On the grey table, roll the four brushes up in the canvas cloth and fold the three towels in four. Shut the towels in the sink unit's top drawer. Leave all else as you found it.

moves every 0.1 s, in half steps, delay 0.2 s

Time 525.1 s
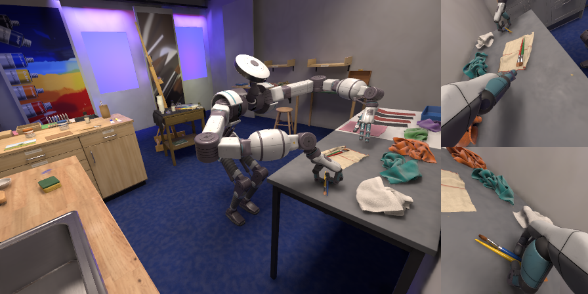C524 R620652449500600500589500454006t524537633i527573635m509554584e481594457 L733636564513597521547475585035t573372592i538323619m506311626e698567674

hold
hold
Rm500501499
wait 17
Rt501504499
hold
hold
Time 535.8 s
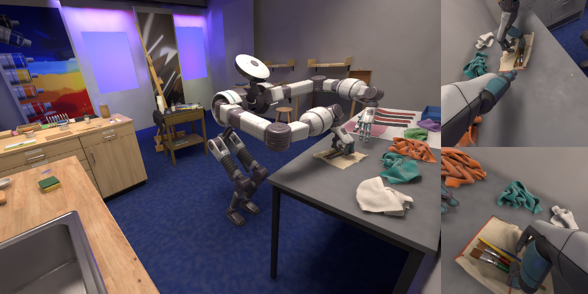C524 R672647518493598516539517410013t524534633i526582636m509554593e566594473 L733636564513597521547475585035t573372592i538323619m506311626e698567674

R482462499503502490500
R468470500505502486500
R456478497505500484500e448502472
R450484498503500486500e442502470
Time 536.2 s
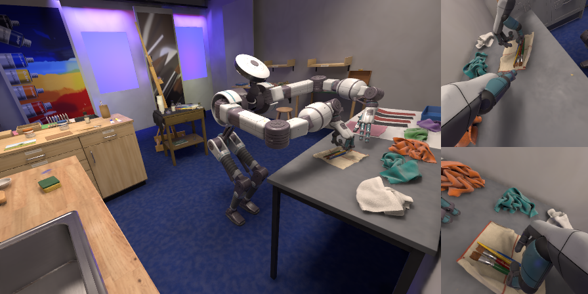C524 R670639518497599517539516409013t524534633i526582636m509554593e563591472 L733636564513597521547475585035t573372592i538323619m506311626e698567674

R448488498503500488500e442506472
R448492500503500490500e444510476
R454494499503500492500e447510478
R460496499502502494500e459508485
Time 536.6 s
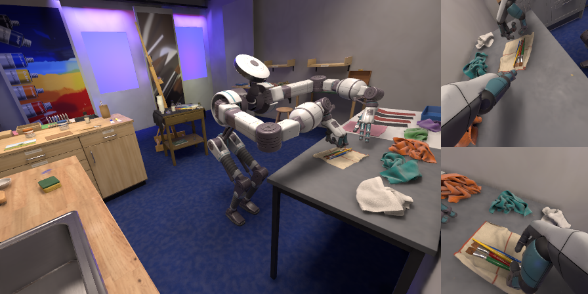C524 R659635518509598519541514410013t524534633i526582636m509554593e549592464 L732636564513597521547476585035t573372592i538323619m506311626e698567674

R470502500502502496500e471508490
R482500501502500496500e478502492
Re488502495
R498500500
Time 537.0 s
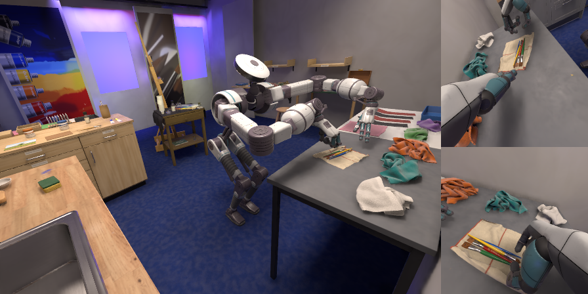C524 R652634518513597520541513410013t524534633i526582636m509554593e543594462 L732636564513597521547475585035t573372592i538323619m506311626e698567674

R500500500
hold
hold
Lt510508505i498506507m500503503
Lt527539524i496518518m500516514
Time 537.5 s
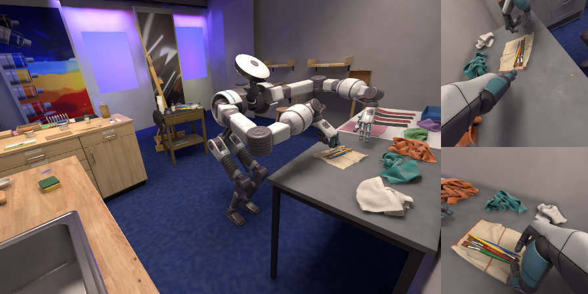C524 R652634518514597521541514410013t524534633i526582636m509554593e541594462 L733636564513597521547475585035t573372592i538323619m506311626e698567674

Lt517575546i494535528m500534522
Lt476602554i494536524m500543522
Lt429602536i496524513m500534513
Lt438565514i498514506m500523506
